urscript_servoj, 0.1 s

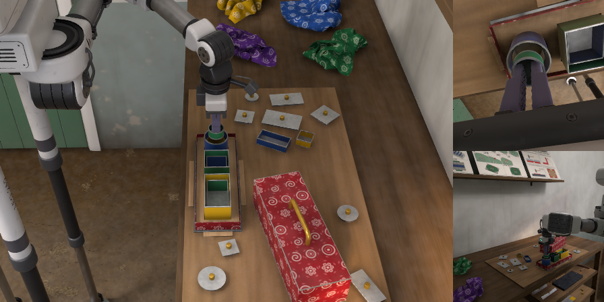R joints -87 101 94 136 85 80 -48, 554 111 103, -1 0 -100, 0 -100 0, 8. Torso joints 665. Base. Camera 553 -949 1037, 2 72 -69, 100 -2 0
servoj([-1.5224, 1.7542, 1.6415, 2.3762, 1.4871, 1.3919, -0.8432])
rq_move(235)
set_torso([0.665])
set_base([0.000, 0.000, 0.0000])

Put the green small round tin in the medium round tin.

servoj([-1.5194, 1.7493, 1.6551, 2.3765, 1.5010, 1.3861, -0.8470])
rq_move(232)
set_base([0.000, 0.000, -0.0001])
